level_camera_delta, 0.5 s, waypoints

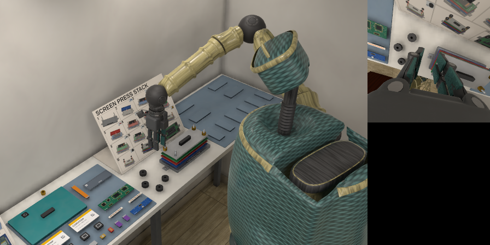R -102 1167 1442, -2 100 -2, 59 3 80, 33. Base. Camera 1306, 1 59 81, 100 -1 0

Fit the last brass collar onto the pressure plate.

R499500498500500500500 B500500645
